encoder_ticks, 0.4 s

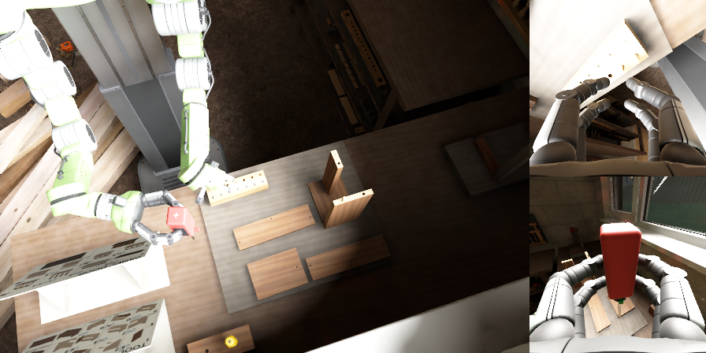R joints -6 -9 64 74 85 -85 72, 584 63 1299, 45 88 -17, 89 -46 0, 35, tips 18 -23 145, 18 28 146, -18 28 146, -18 -23 145. L joints -14 -42 89 44 41 -138 110, 352 177 925, -24 24 -94, -69 -72 -1, 22, tips 19 19 147, 18 -19 147, -18 -19 147, -18 19 146. Torso joints 822. Base. Camera 901 188 2208, -37 10 -92, 30 95 -2
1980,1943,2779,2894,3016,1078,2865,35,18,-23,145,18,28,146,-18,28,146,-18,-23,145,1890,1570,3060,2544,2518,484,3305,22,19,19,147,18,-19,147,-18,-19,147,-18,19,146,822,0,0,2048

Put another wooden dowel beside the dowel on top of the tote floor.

1980,1943,2779,2895,3016,1078,2866,20,19,15,124,19,-26,112,-17,-26,113,-17,26,112,1883,1564,3047,2549,2513,505,3303,22,19,18,147,18,-19,147,-18,-19,147,-18,19,146,823,0,0,2048
